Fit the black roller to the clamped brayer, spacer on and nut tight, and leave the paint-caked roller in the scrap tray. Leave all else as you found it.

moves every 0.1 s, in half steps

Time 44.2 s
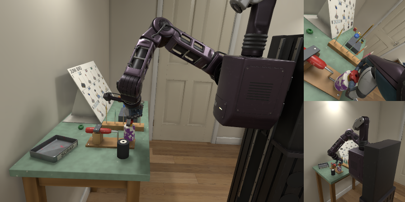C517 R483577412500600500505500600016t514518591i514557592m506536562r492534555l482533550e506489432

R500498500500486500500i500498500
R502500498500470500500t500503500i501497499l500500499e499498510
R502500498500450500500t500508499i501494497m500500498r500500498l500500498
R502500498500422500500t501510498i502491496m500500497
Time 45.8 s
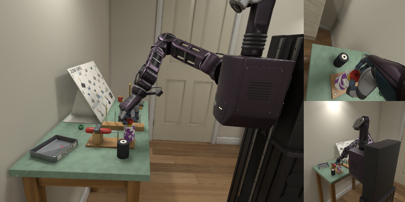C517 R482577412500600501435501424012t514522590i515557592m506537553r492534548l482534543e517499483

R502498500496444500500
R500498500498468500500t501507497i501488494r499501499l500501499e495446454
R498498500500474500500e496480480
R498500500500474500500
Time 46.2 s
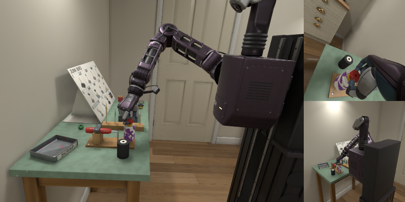C517 R482577412500600500455500411012t515522590i514556592m506537553r491535547l482535543e517489476

R500500500500472500500
R500498500500472500500t499508497r500501499
R500498500502468500500e502572538
R500500500502444500500e498598534
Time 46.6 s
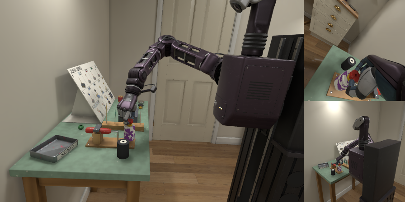C517 R482577412500600500474500403012t515522591i514556592m506537553r491536547l482535542e518501484

R500500502500414500500
R502500502500392500500
R502498500500384500500e456554450
R502498500500396498500e455524439
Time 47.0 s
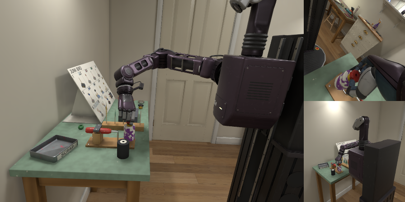C517 R482577412499600500540501408012t514522590i514557592m506537553r491536547l482535542e513517483

R500498500500414498500
R500498500500446498500
R500498500500474500500
hold
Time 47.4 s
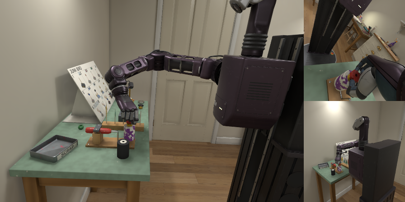C517 R482577412500600499567499426012t514522590i514557592m506537553r491536547l482535542e508519475

hold
R502500500500500500500
hold
hold
hold
R502498498500500500500
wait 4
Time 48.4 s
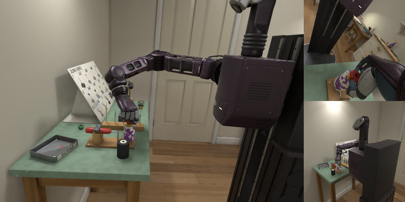C517 R482577412500600498567499426012t514522590i514556592m506537553r491536547l482535542e508519475

R500498500502504500500t500504498i501493497
R500498500504508500500t500501500i500499500
R500498500504522500500t500498500i500502500
R500500500502540500500t500496500i500503500
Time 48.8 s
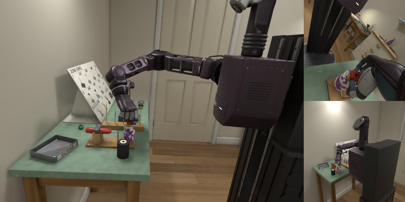C517 R482577412500600500560500420015t514521591i514559592m506537553r491536547l482535542e508519476

R500500500500572502500t499493501i499506499m500500502r500500501l500500501e532486549
R500500500500598502500t499495500m500500505r500499503l500499503
R502498500500612500500t500497500i499504499m500498506r500498506l501498505e546450555
R502498498498612500500t500500499i500501500m500499506r500500504l500499503
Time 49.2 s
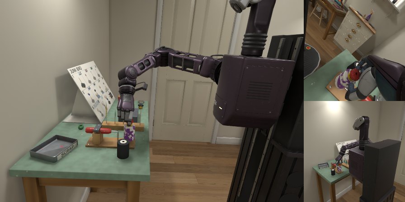C517 R482577413500600501503501400023t513515591i513564591m506536558r491534551l482534546e515514485

R502496496498596500500i500499500m500500505r500500502l501498503
R502496496498576500500r500500502l501499502e512412485
R504498498498562500500l501499502e505424473
R504498498500556500500
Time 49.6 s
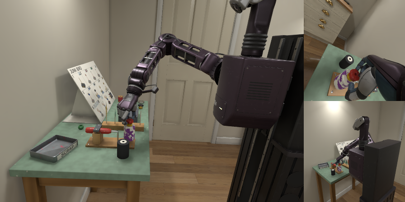C517 R482577412500600500455500411022t513516590i513563591m506537562r492534553l482532549e518499484

R506500497500562498500r500500502l500500501
R502500498500578500500
R498500500498594502500
R496496498498610502500l500500501e474544487
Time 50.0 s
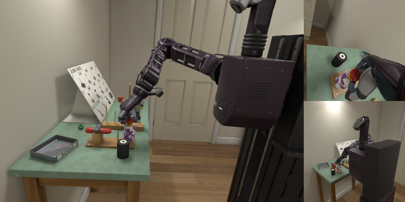C517 R482577413500600500417500444022t513516590i513563591m506537562r492534555l482532549e518504486

R498496498498618502500
R502498496500622500500e446486413
R504500496502622500500e444448379
R502500498502624500500e455414350
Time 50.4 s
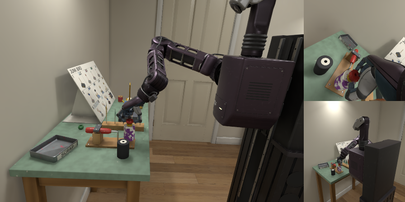C517 R482577412501600499402501518022t513516590i513563591m506537562r492534555l482532550e509503472

R502500498502624500500e473412342
R502498500504624500500e492416340
R502498500504624500500e506432350
R502496500502624500500e507462379
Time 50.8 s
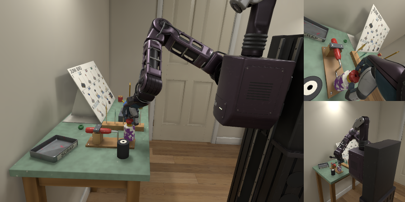C517 R482577413500600500443500582022t513516590i513563591m506537562r492534555l482532550e507488444

R502496496500620500500
R502498496500604498500e493516456
R502500498500580498500e495516468
R502500498500548500500
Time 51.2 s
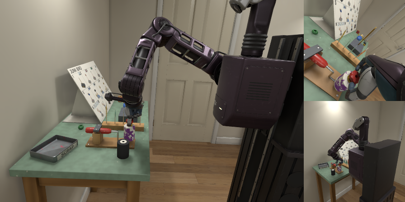C517 R482577412500600500503500600022t513516590i513563591m506537562r492534555l482532550e506489433

hold
hold
hold
Rt501505500i501495500
R502500500500498498500
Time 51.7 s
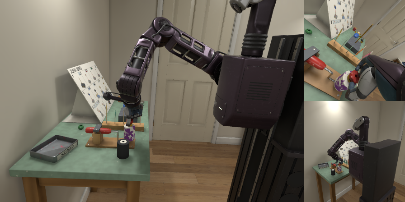C517 R483577412499600500507500600018t513518590i514561591m506537562r492534555l482532550e506489432

R502500500500496500500i501495500
R502498500500496500500t500498500i500495500
R502498500500494500500t500497500i500495500
R500498500500488500500t500498500i500499500
